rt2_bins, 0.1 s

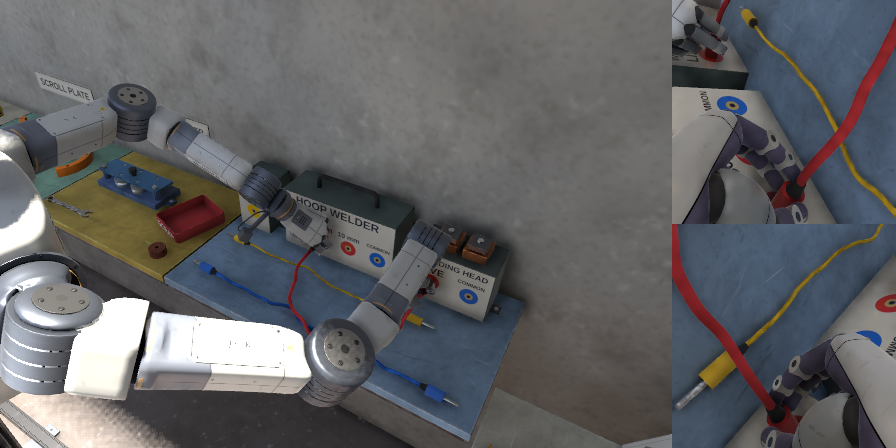R 725 -264 64, 59 -21 -78, -26 86 -43, 17, tips 15 30 124, 24 59 125, 7 65 126, -10 43 56, -22 42 51. L 642 11 66, 46 27 -85, -28 95 15, 17, tips 15 -30 124, 24 -61 125, 5 -63 125, -10 -42 56, -22 -41 51. Base. Camera 61 -705 853, 53 58 -62, 74 -67 1

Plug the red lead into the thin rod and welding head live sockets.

0 127 128 130 128 128 128 173 128 126 128 128 132 128 128 130 128 128 127 130 128 127 129 127 127 130 128 128 128 173 128 131 128 128 126 128 129 126 128 128 128 130 128 129 129 128 128 128
